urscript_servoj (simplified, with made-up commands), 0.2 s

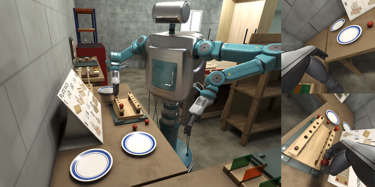R joints 45 48 -42 131 56 -90 10, 397 -189 108, -8 -23 -97, 64 74 -22, 30, tips 14 24 124, 24 68 125, 6 69 126. L joints 34 94 -48 134 43 -48 61, 401 369 105, 0 0 -100, -100 0 0, 96, tips 15 12 123, 21 -106 124, 4 -106 125. Torso joints 288. Base. Camera 1000 613 516, -67 -63 -39, -69 72 1
right: servoj([0.7812, 0.8452, -0.7358, 2.2876, 0.9803, -1.5659, 0.1780])
right: rq_move(175)
right: set_thumb([0.014, 0.024, 0.124])
right: set_index([0.024, 0.068, 0.125])
right: set_middle([0.006, 0.069, 0.126])
left: servoj([0.5937, 1.6468, -0.8414, 2.3339, 0.7591, -0.8372, 1.0644])
left: rq_move(0)
left: set_thumb([0.015, 0.012, 0.123])
left: set_index([0.021, -0.106, 0.124])
left: set_middle([0.004, -0.106, 0.125])
set_torso([0.288])
set_base([0.000, 0.000, 0.0000])

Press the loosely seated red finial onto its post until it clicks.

right: servoj([0.7759, 0.8533, -0.7267, 2.2889, 0.9900, -1.5558, 0.1744])
right: rq_move(177)
right: set_thumb([0.015, 0.025, 0.125])
right: set_index([0.024, 0.069, 0.125])
right: set_middle([0.006, 0.069, 0.125])
